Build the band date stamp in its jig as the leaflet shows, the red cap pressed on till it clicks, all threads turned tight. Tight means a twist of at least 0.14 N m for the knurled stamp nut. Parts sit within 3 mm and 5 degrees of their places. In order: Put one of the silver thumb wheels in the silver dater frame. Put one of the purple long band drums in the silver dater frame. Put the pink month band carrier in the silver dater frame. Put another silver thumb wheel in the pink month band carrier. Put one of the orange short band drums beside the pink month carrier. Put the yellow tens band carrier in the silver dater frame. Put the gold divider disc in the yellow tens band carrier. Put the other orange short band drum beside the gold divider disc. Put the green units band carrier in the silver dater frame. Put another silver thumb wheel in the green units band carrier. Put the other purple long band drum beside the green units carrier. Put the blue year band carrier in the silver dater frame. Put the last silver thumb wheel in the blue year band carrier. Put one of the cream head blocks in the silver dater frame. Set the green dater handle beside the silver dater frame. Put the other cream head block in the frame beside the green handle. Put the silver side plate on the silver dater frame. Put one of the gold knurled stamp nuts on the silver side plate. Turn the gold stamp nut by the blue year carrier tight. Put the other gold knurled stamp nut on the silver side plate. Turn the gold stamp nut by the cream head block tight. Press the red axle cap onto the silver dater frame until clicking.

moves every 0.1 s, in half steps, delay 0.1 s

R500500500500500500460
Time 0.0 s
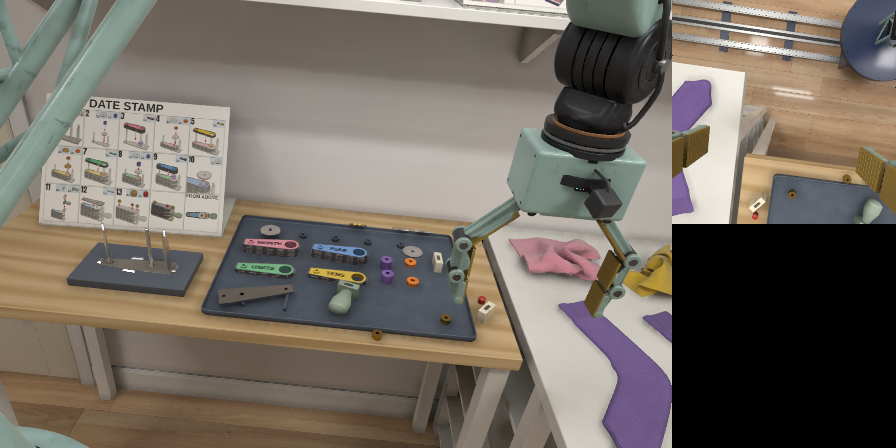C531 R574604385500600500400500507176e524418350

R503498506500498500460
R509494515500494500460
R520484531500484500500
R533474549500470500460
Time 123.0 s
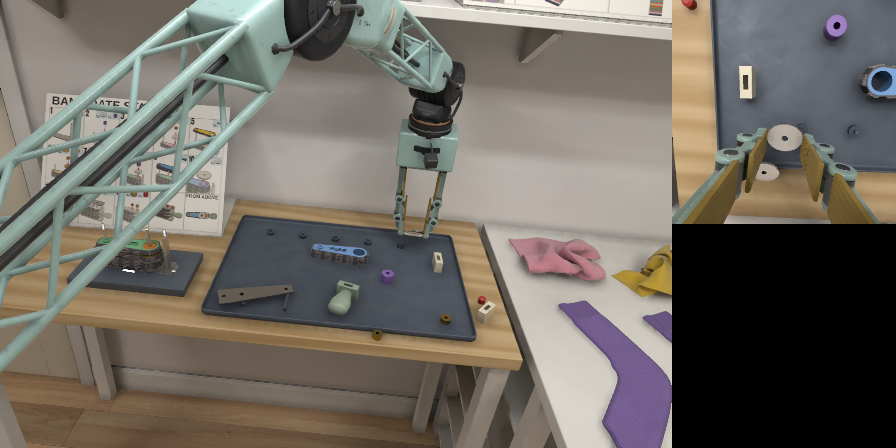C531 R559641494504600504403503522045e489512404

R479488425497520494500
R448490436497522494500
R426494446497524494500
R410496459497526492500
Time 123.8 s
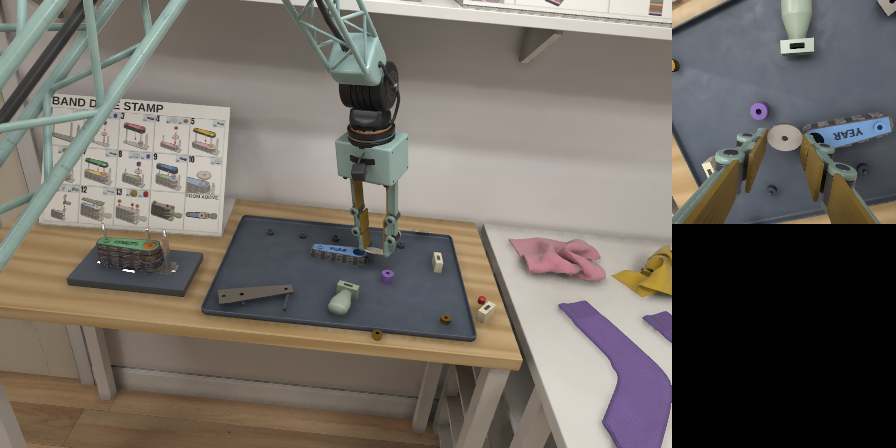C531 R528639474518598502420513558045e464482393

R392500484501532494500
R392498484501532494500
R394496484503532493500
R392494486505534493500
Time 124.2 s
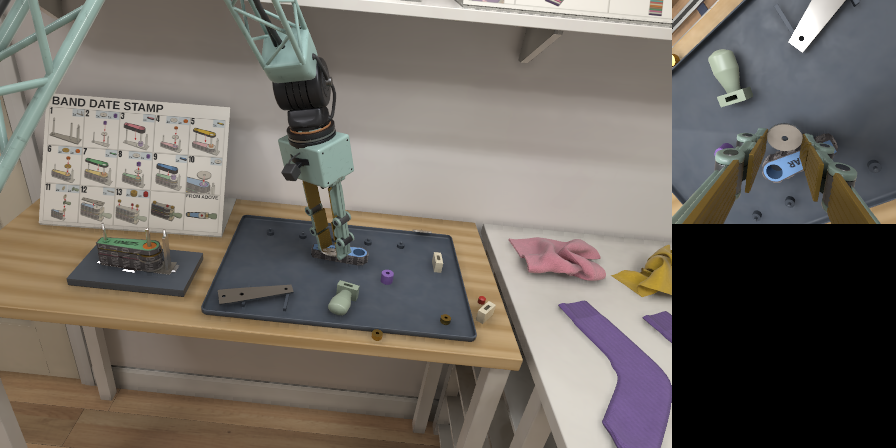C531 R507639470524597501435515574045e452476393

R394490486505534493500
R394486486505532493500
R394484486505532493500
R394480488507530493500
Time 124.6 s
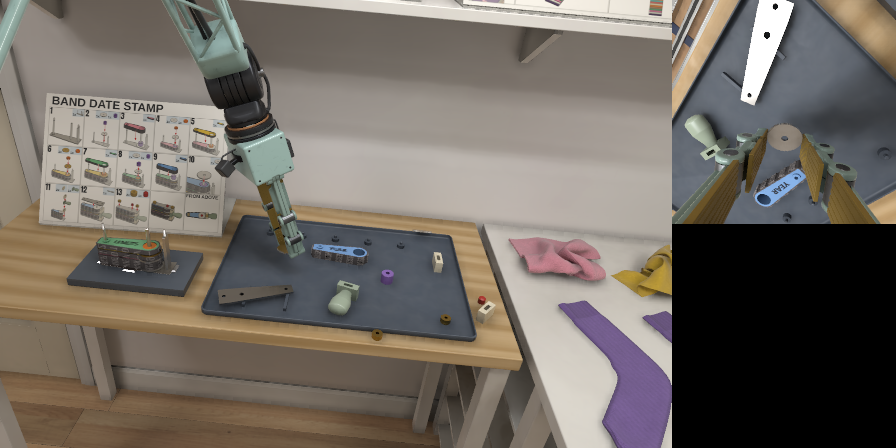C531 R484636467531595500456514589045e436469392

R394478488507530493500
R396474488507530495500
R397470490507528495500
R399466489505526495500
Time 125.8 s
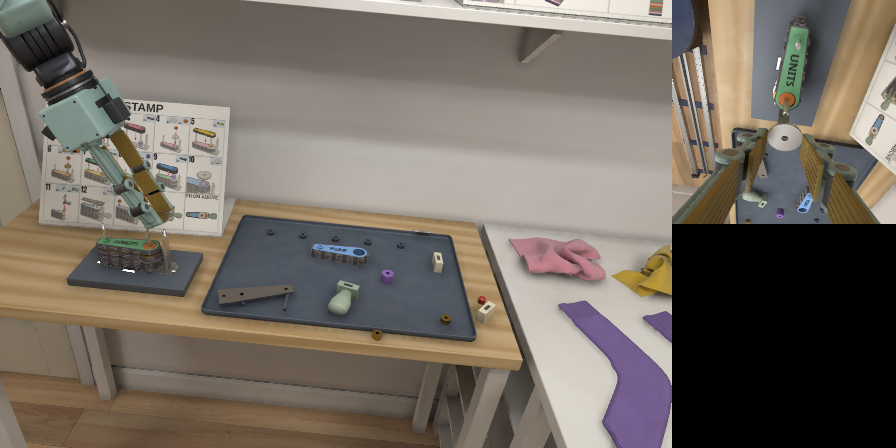C531 R420619460546589497507499600045e391458381

R484514499
R496514501
R498508500
hold
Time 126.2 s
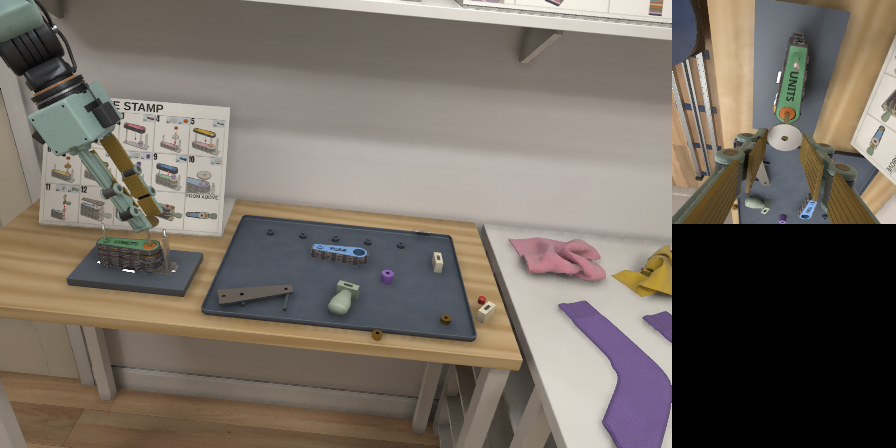C531 R418621460546589496507500600045e390459383

hold
hold
R500502500
R500506500
R500510502
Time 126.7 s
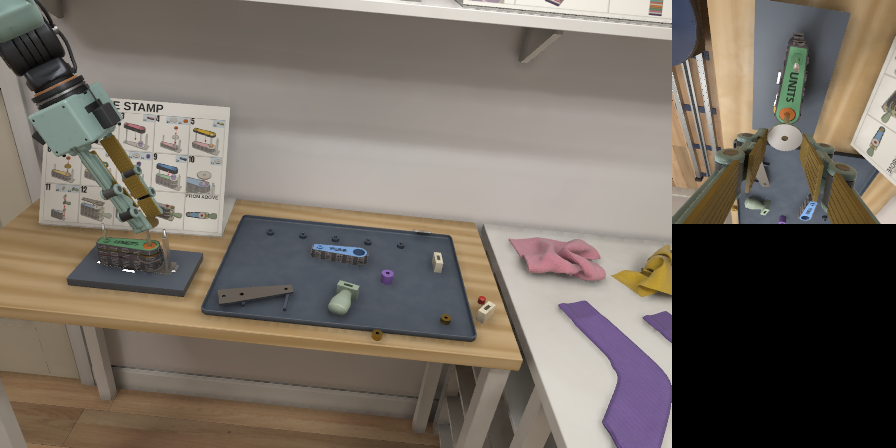C531 R417621459545589496507500600045e390459383

R500510502
R500510500
R500510500502500502500
R500510500
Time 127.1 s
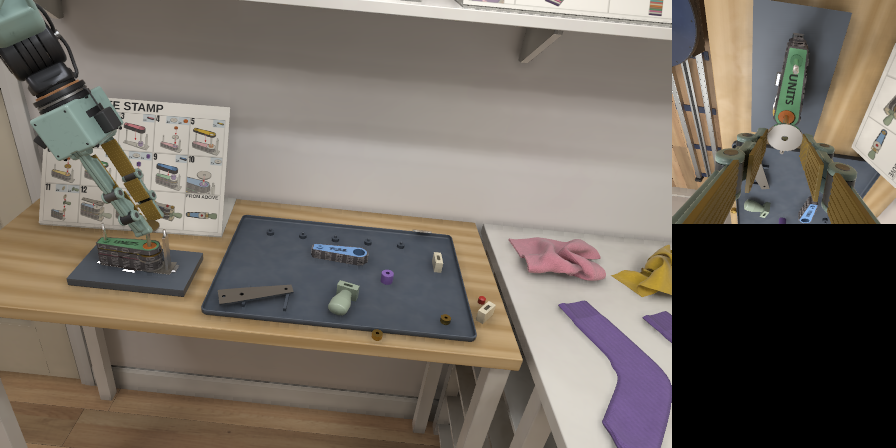C531 R417624460545589496507500600045e390460385

R500510500
R500510500
R500510500
R500510500
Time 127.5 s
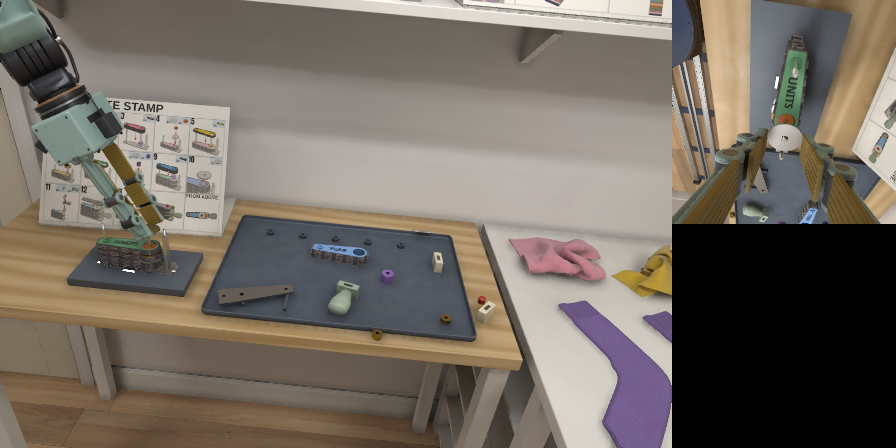C531 R417626460545589497507500600045e390461386

R500512500
R500512500
R500512500
R500510500
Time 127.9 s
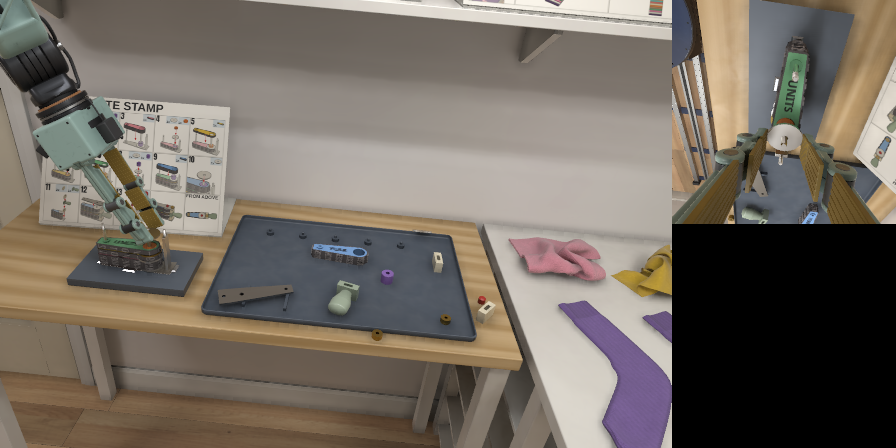C531 R417628460545589497507500600045e390462387

R500510500
R500510500
R500510500
R500510500
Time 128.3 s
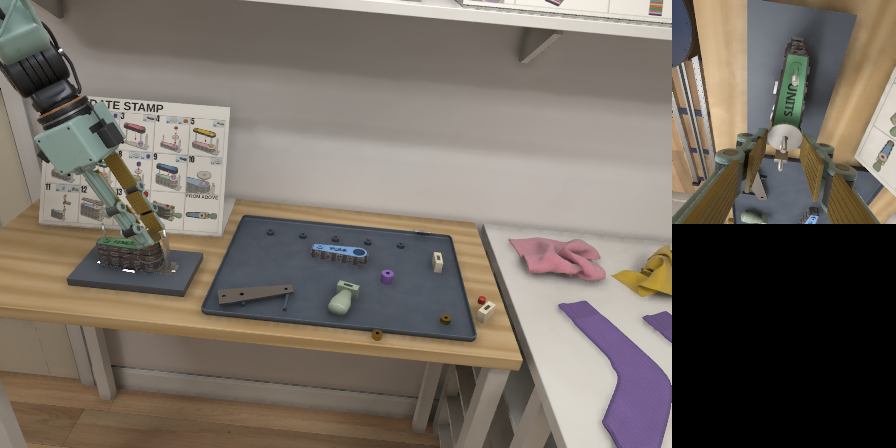C531 R417631460545589497507500600045e390463389

R500510500
R500510500
R500510500
R500510500
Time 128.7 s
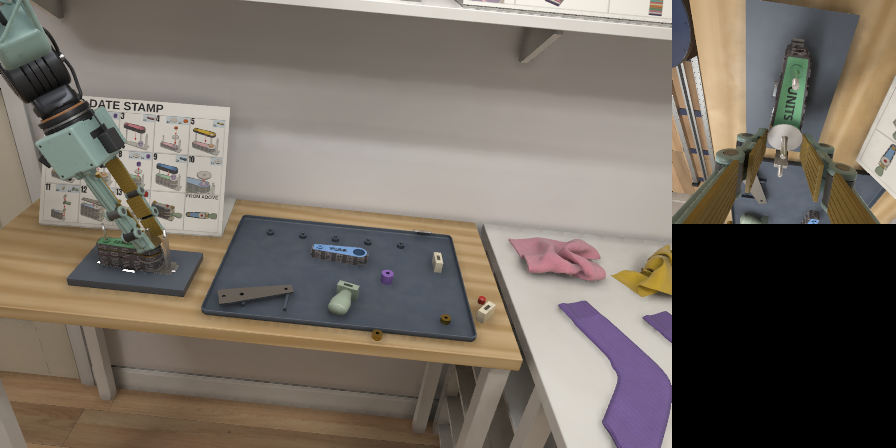C531 R417633460545589497507500600045e389464390

R500508500
hold
hold
R500502500500500500510
R500502500500500500508
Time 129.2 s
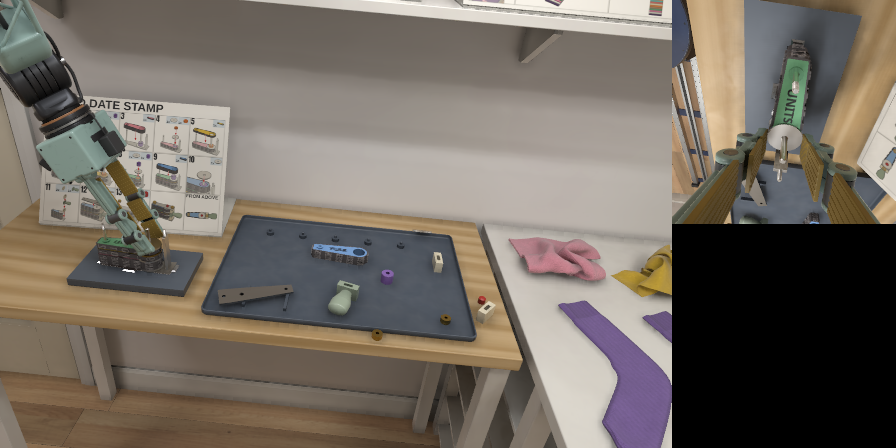C531 R417634460545589497507500600045e389465391

hold
hold
R500498500
R494488501
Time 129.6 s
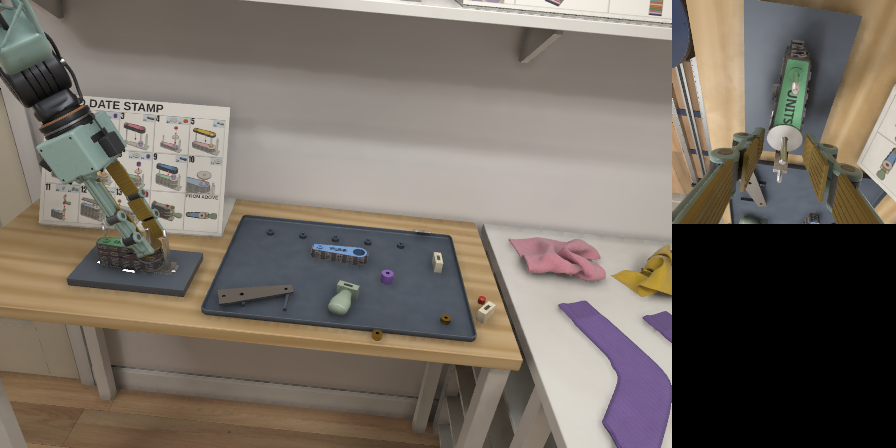C531 R417634460545589497507500600054e389465391

R492480501
R502474502
R523478502
R553484501499500504500
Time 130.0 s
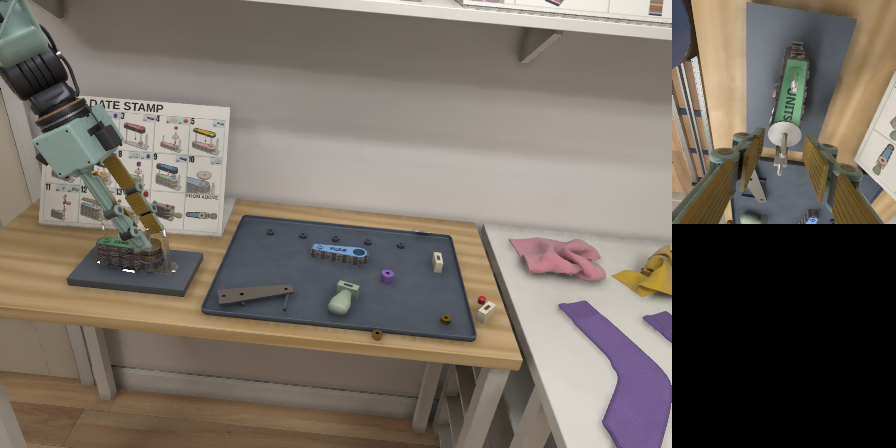C531 R418630460545589497507500600054e390463388

R580494502499500506500
R598500503501500508500
R604504502502500510500
R608506501502500510500
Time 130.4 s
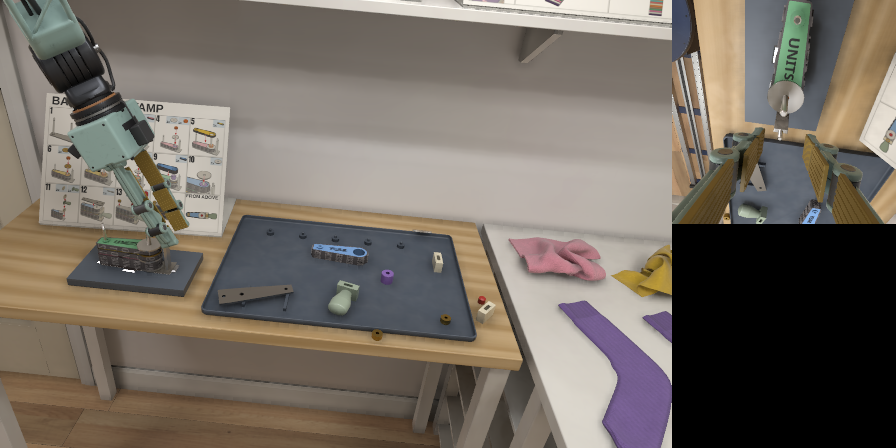C531 R435629460540592497507500600054e404461387

R608508501502500510500
R606508502502500512500
R608508501504500511500
R608508501504500511500
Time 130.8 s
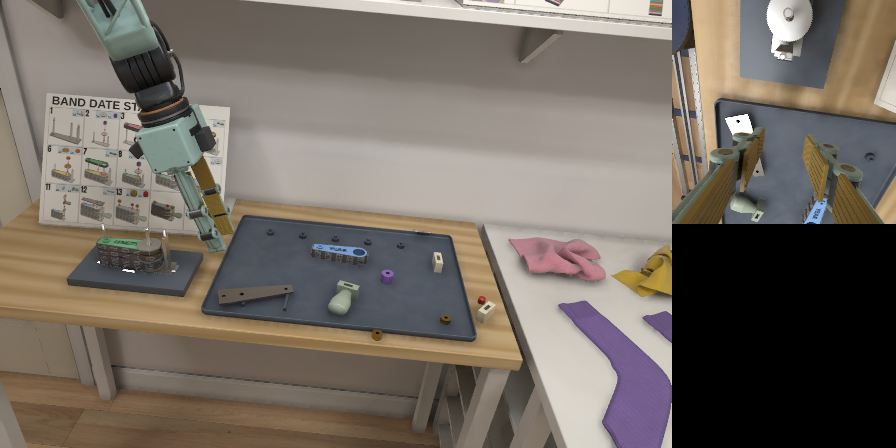C531 R456630461532595497507501600054e417462386

R606508502502500512500
R606506502502500512500
R606506502502500512500
R608504501504500511500
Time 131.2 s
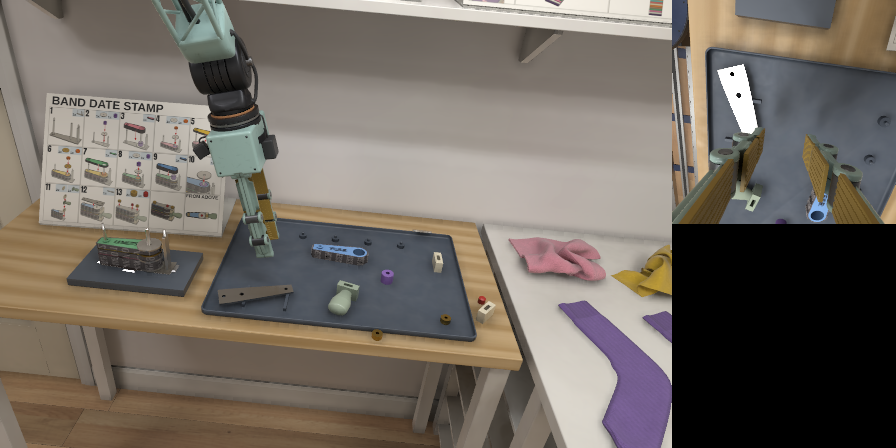C531 R479632461521598498508501600054e434464386

R608508503502500512500
R608504501502500510500
R606506502502500510500
R606504502504500510500
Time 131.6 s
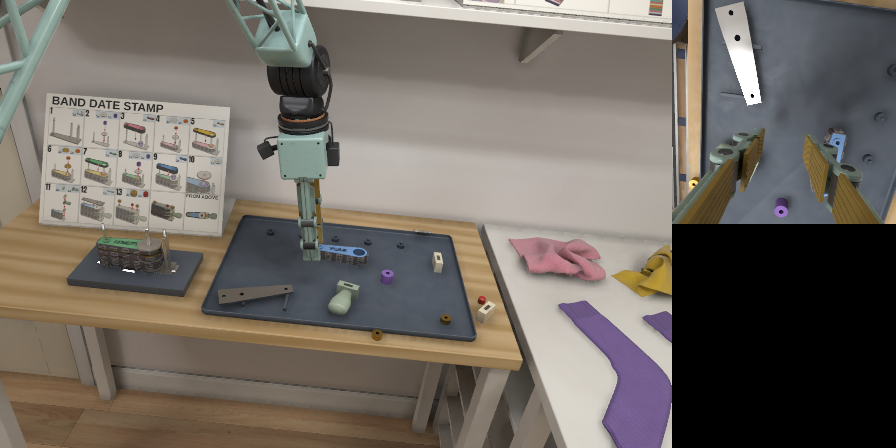C531 R505633462509600498508501600054e456472386

R606506504503500508500
R604508502503500506500
R594510502503500506500
R577510501503500504500
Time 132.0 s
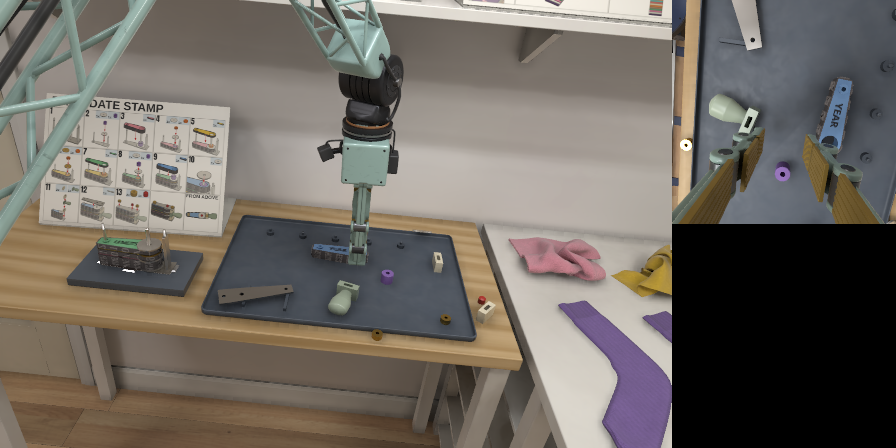C531 R525634462502600499507501600054e469478386

R557512500
R536512500502500498500
R520508500
R510506500
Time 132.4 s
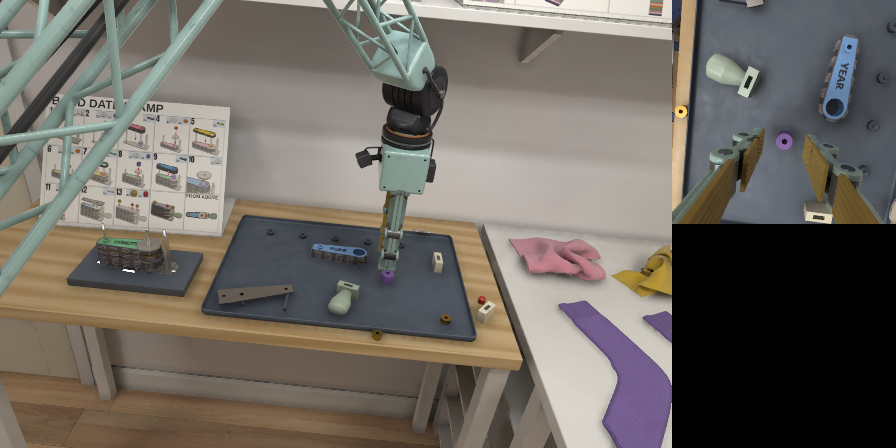C531 R539637462499600500507500600054e479485387

R504506501
hold
hold
R500500500500500500487
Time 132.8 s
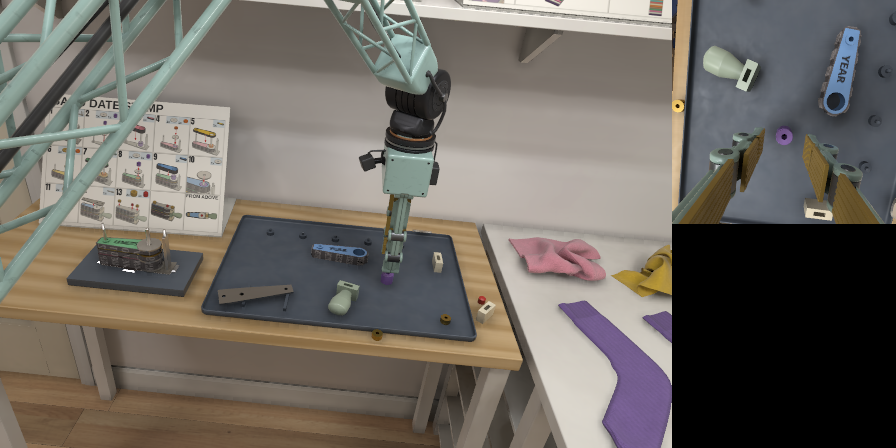C531 R540638463500600500507500600054e479485387

R500506500
R500514500
R500526500
R500536500
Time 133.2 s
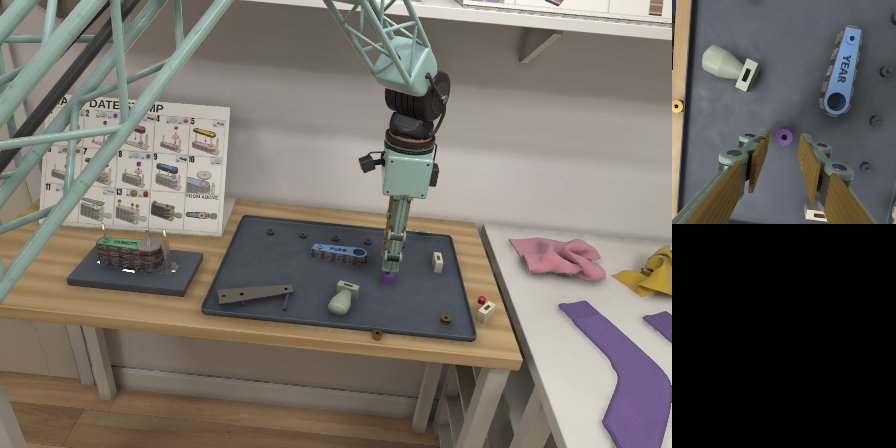C531 R540639463500600500507500600041e479486388

R500538500
R500532500
R500522500
R500516500
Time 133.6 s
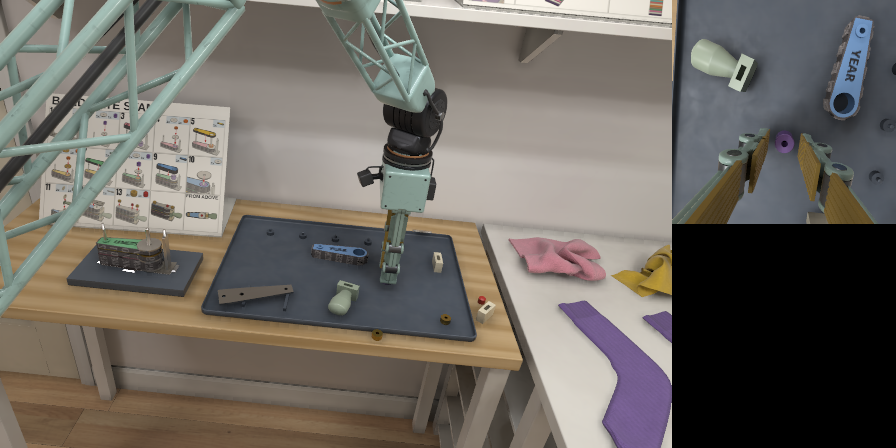C531 R540647463500600500507500600041e482490390

hold
hold
hold
hold
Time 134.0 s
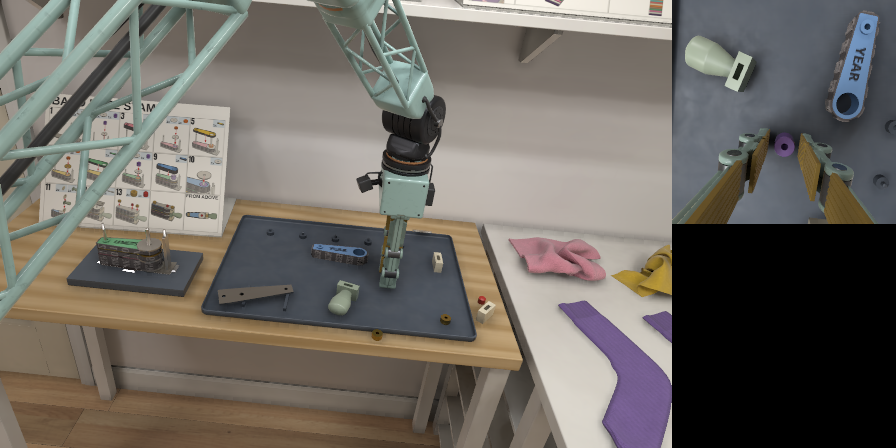C531 R540649463500600500507500600041e482490391

R500500500500500500475
hold
hold
hold
hold
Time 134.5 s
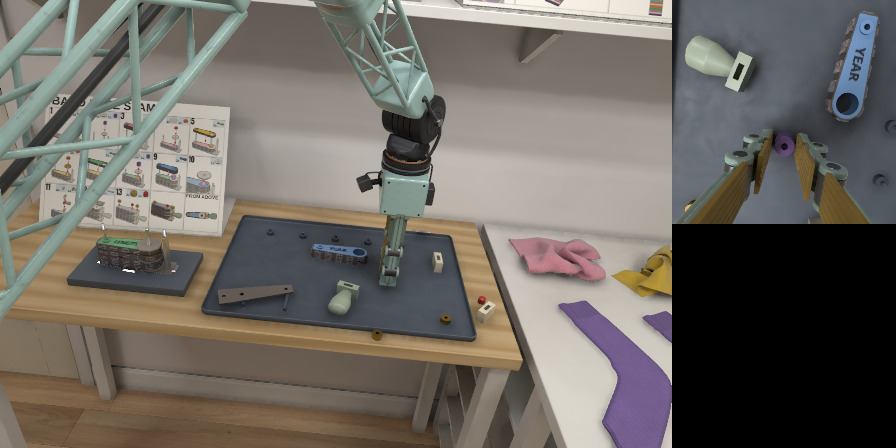C531 R540649463500600500507500600025e482490391

hold
R498498500
R496492501
R490482500
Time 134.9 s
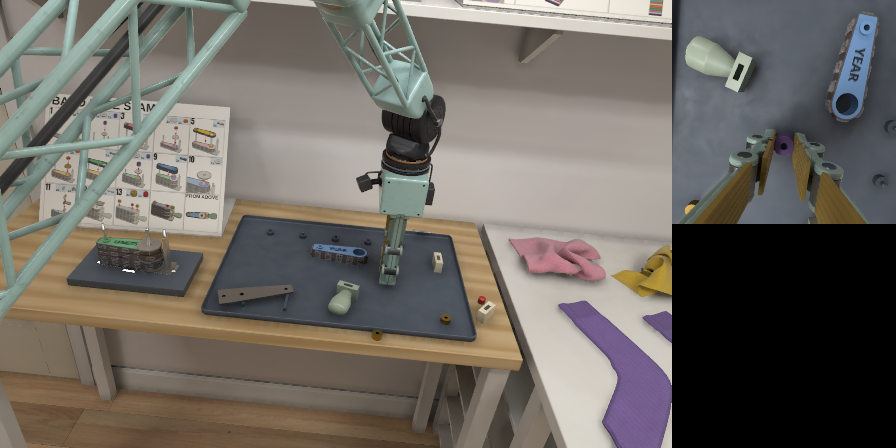C531 R540648463500600500507500600024e482490391

R465476498
R439472499
R414470499
R398468498
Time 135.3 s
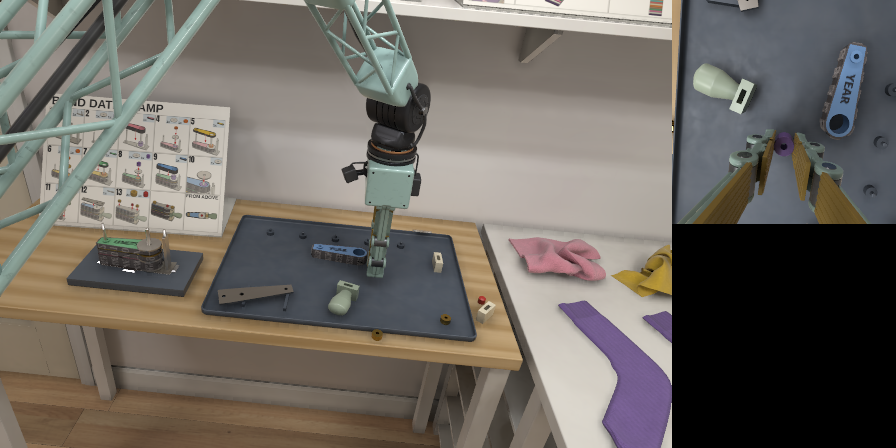C531 R528642462501600501507499600024e473482388

R392470497
R392470497
R394472498
R392472499
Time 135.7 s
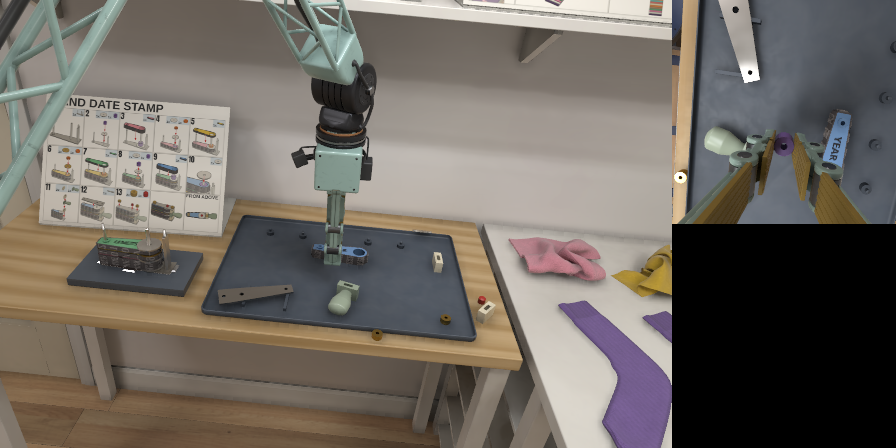C531 R507637462502600501507499600024e461474386

R392472497
R392472497
R392470497
R392472499
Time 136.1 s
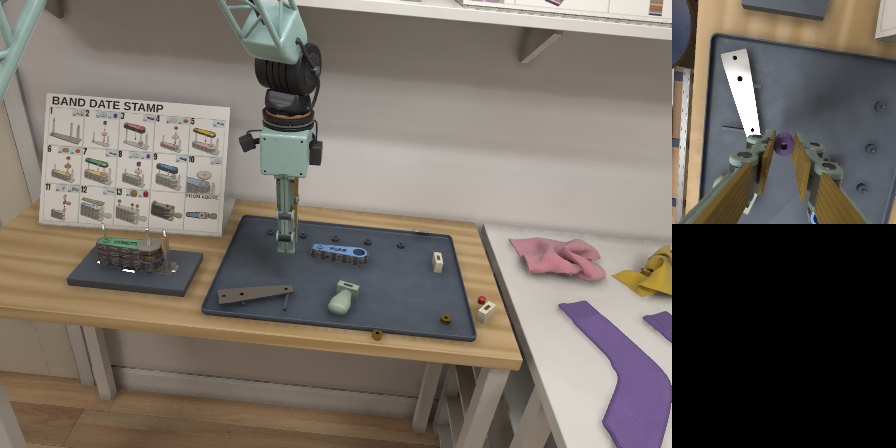C531 R481630461502600501507499600024e443464382

R392472499
R392472499
R392472497
R392472497
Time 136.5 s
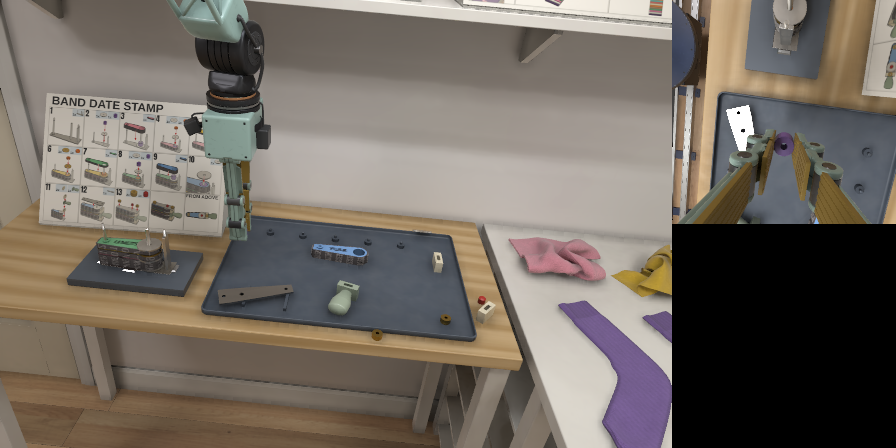C531 R457624460502600501507499600024e430458378

R392472499
R392474499
R394478498
R398482498
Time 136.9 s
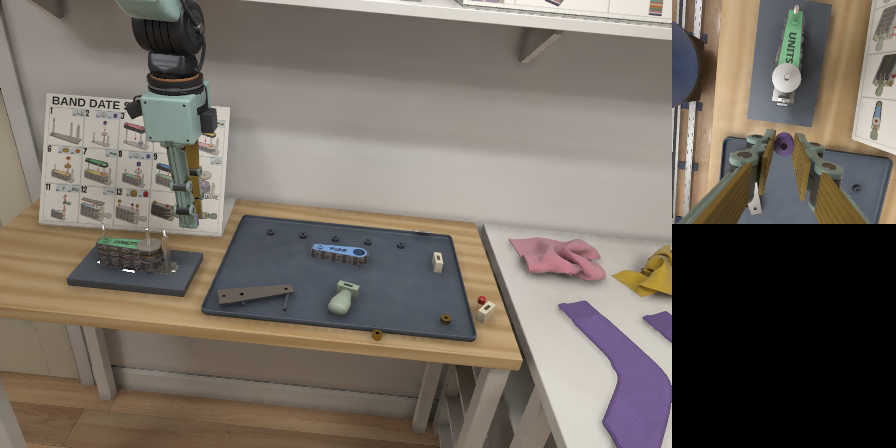C531 R434618460502600501507499600024e417453373

R414492499
R433502500
R458510501
R476512502
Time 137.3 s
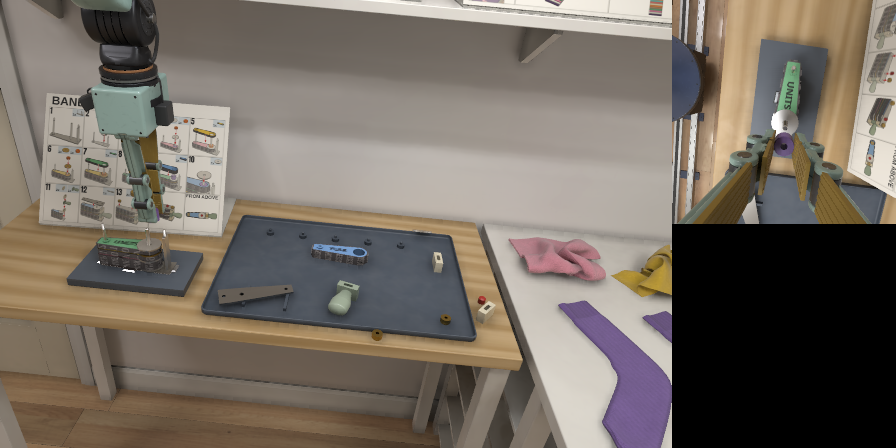C531 R420617459502600500507500600024e411452373

R492512501
R498508500
hold
hold
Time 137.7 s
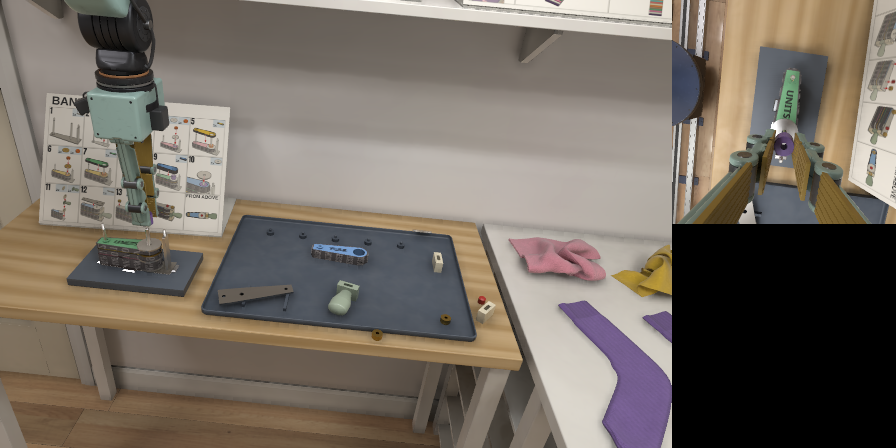C531 R418619460500600500507500600024e410453374

hold
R500502500
R500508500
R500510500
R500510500
R500510500
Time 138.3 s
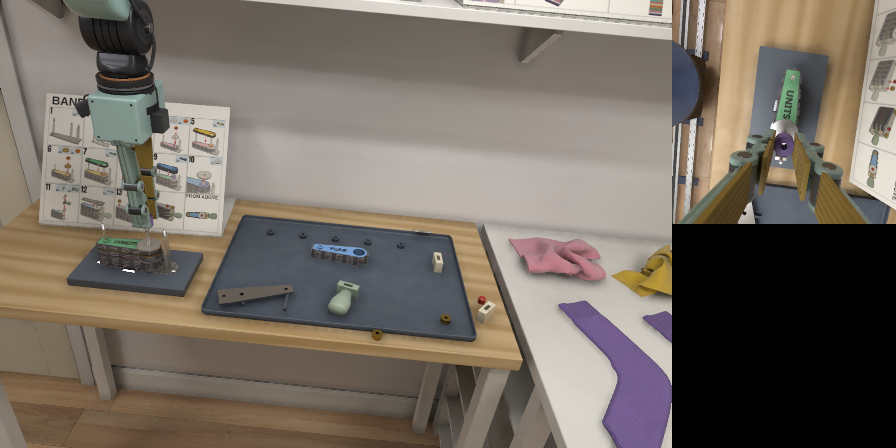C531 R418621460500600500507500600024e410454375

R500510500
R500510500
R500510498
R500510500
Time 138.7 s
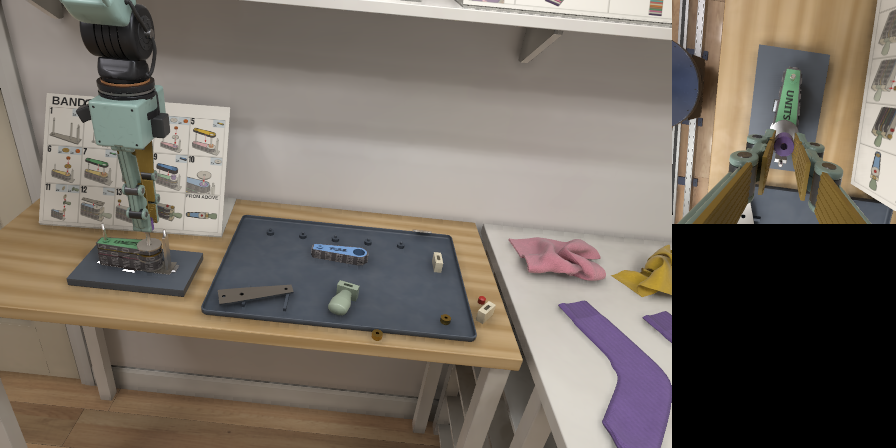C531 R418623460500600500507500600024e411455377

R500508500
R500508500
R500510500
R500510500
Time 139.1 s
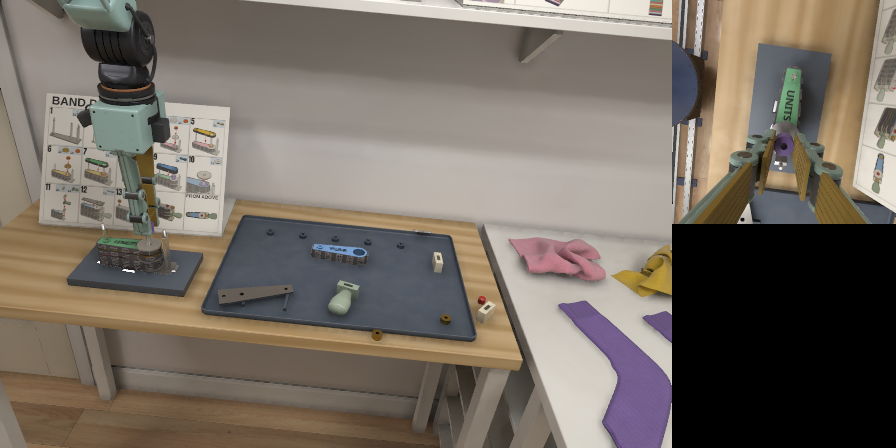C531 R418625459500600500507500600024e411455378

R500510500
R500510500
R500510500
R500510500
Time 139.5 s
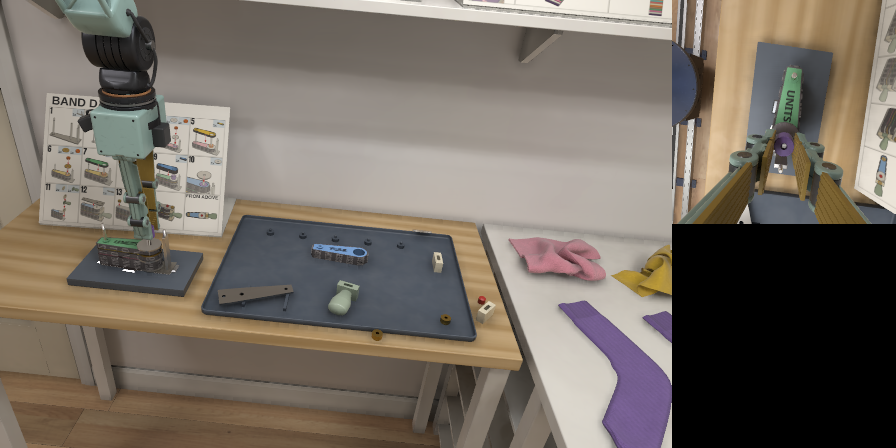C531 R418628459500600500507500600024e411457379

R500510500
R500510500
R500508500
R500508500
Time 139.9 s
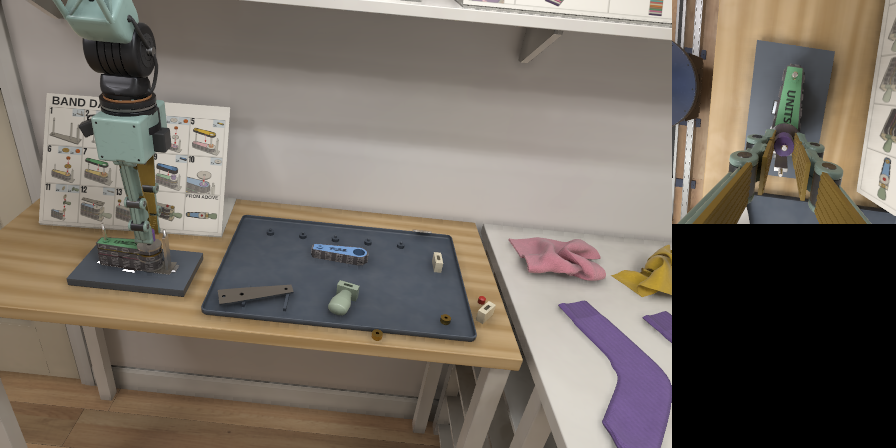C531 R418630459500600500507500600024e411457381

R500510500
R500510500
R500506500
hold
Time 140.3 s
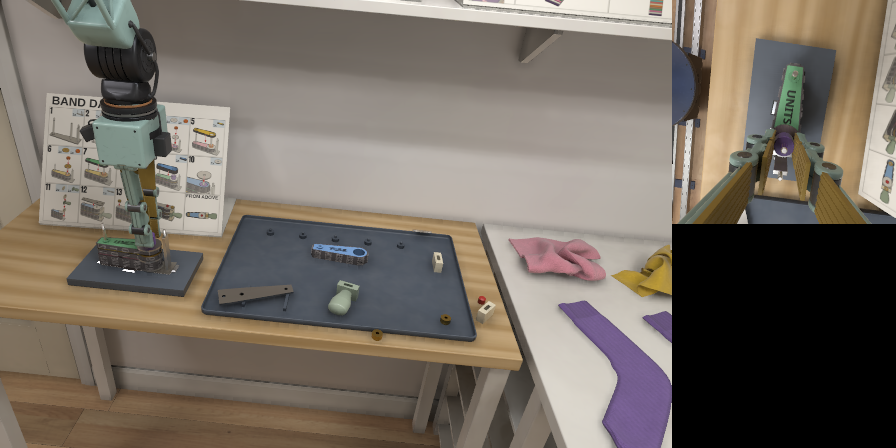C531 R418632459500600500507500600024e411458382

hold
R500500500500500500531
hold
hold
hold
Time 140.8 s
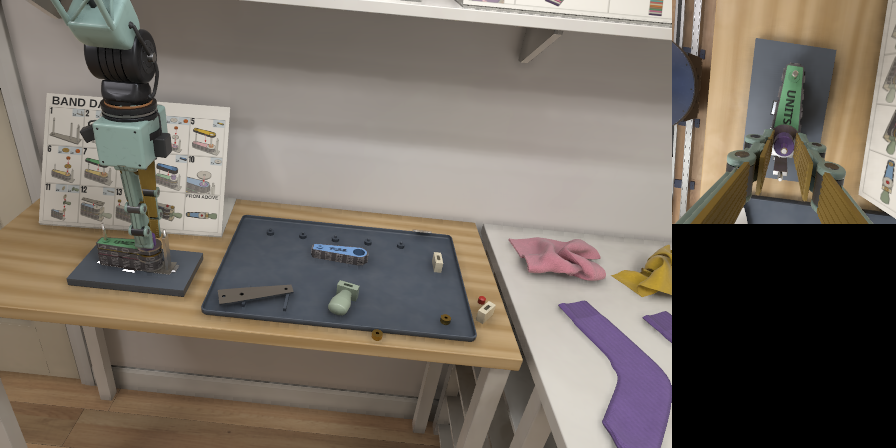C531 R418632460500600500507500600042e411458382

hold
hold
R504498499
R512492500
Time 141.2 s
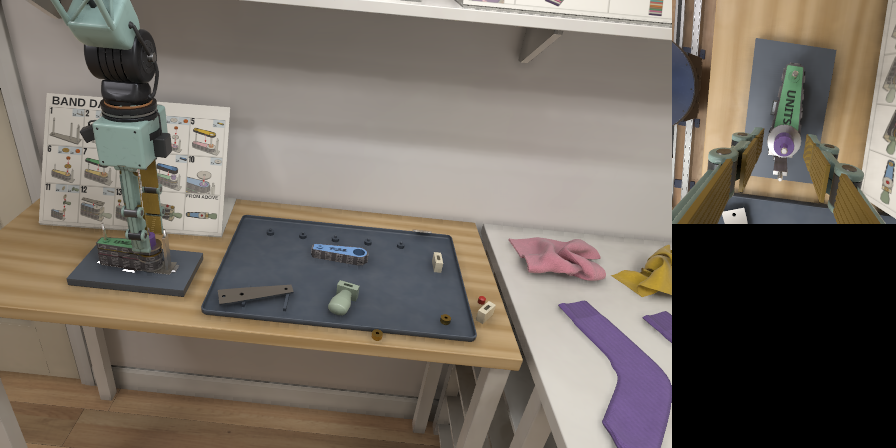C531 R418632459500600500507500600056e411458382

R530488499
R557490498
R579494496
R595498498500502500500
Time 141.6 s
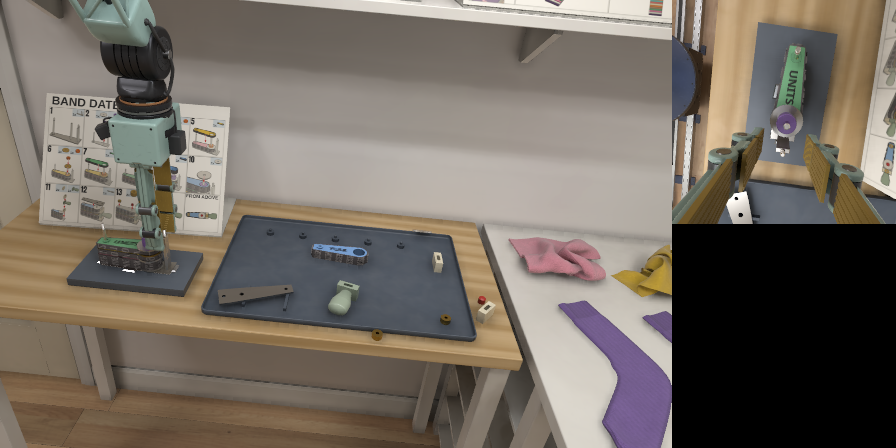C531 R429630459499600500507500600056e417458380

R603500498
R607504497500502498500
R606504500
R606504504499502496500
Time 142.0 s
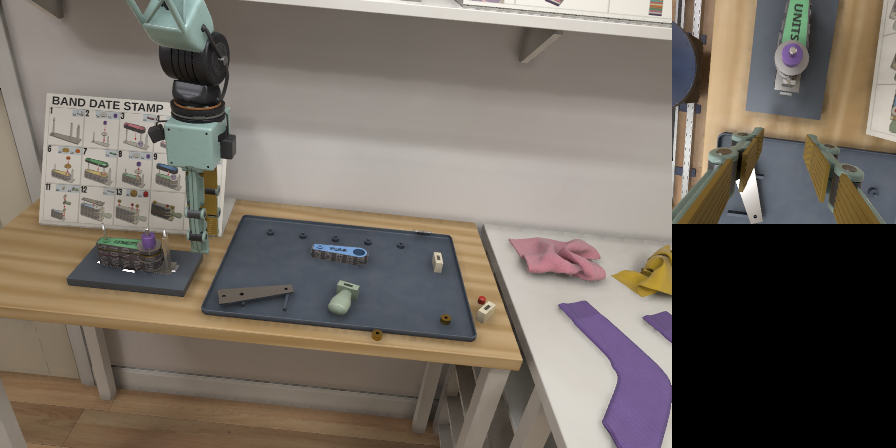C531 R452630459498600500508500600056e430460381

R605506510
R604506516501502496500
R603508521
R602508525499502496500
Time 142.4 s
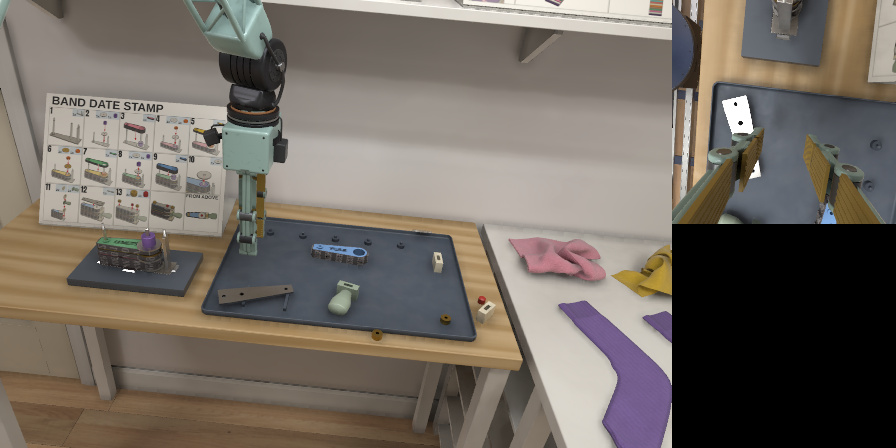C531 R472631461498600500509500600056e439463382

R601508531
R602508535501502496500
R598508538501502496500
R597510542
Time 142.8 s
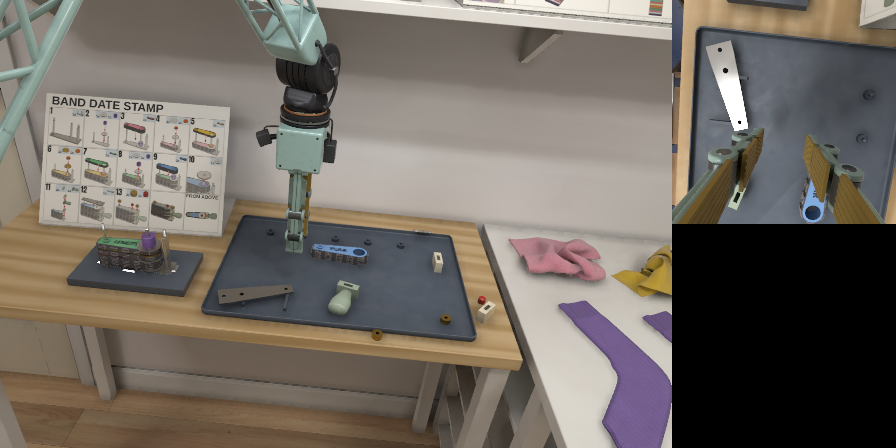C531 R497632469498600499511501599056e455473389

R595512542501502496500
R592512541
R579512535503502495500
R562514530
